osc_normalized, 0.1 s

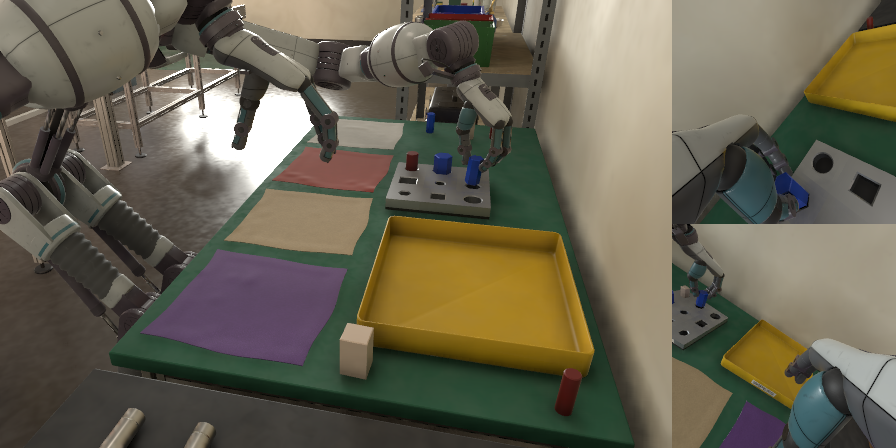R 584 -302 1036, 0 0 -100, 100 0 0, 119, tips 21 -13 152, 30 130 154, 6 130 155. L 893 82 890, -6 1 -100, -89 46 6, 19, tips 22 -34 153, 30 -77 154, 6 -69 154. Base. Camera 840 -1034 1303, -20 86 -47, 97 23 0

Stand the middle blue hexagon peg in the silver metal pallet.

[0.000, 0.000, 0.000, 0.000, 0.000, 0.000, -1.00, 0.000, 0.000, 0.000, 0.000, 0.000, 0.000, 0.000, 0.000, 0.000, 0.000, 0.002, -0.001, -0.005, -0.008, 0.014, 0.94, 0.000, 0.000, 0.000, 0.000, 0.000, 0.000, 0.000, 0.000, 0.000, 0.000, 0.000, 0.000]
